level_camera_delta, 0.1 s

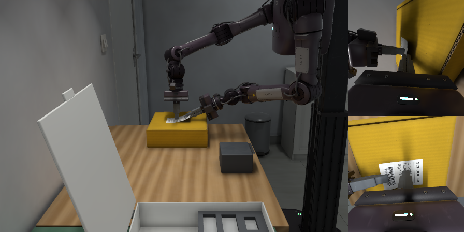R -2 456 1477, -1 99 -17, -100 0 8, 0. L 57 450 1473, -91 41 7, 41 91 -3, 0. Base. Camera 554, -1 29 96, 100 3 0

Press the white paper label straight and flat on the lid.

R500502500500500500500 L500498501500500500513 B500500500
